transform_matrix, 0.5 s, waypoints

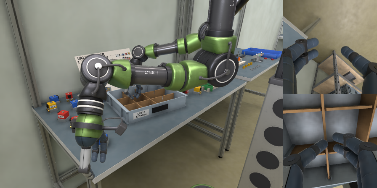R 538 111 79, -2 -13 -99, -17 -98 13, 9, tips 0 -13 145, 12 13 147, -12 13 146. L 172 567 151, 0 0 -100, -64 76 0, 40, tips 0 29 145, 12 -28 146, -12 -28 146. Base. Camera -169 730 512, 66 -63 -41, -69 -72 1
right matrix: 0.985 -0.174 -0.019 0.538 -0.175 -0.976 -0.130 0.111 0.004 0.132 -0.991 0.079; gripper: 0.009; thumb: 0.000 -0.013 0.145; index: 0.012 0.013 0.147; middle: -0.012 0.013 0.146
left matrix: -0.765 -0.644 0.000 0.172 -0.644 0.765 0.001 0.567 -0.001 0.000 -1.000 0.151; gripper: 0.040; thumb: 0.000 0.029 0.145; index: 0.012 -0.028 0.146; middle: -0.012 -0.028 0.146
base: 0.000 0.000 0.000

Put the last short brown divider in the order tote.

right matrix: 0.911 0.413 -0.019 0.585 0.410 -0.908 -0.087 -0.026 -0.054 0.072 -0.996 0.100; gripper: 0.017; thumb: 0.000 -0.018 0.145; index: 0.012 0.016 0.147; middle: -0.012 0.017 0.146
left matrix: -0.765 -0.644 0.001 0.172 -0.644 0.765 0.002 0.567 -0.002 0.001 -1.000 0.151; index: 0.012 -0.028 0.147; middle: -0.012 -0.028 0.147
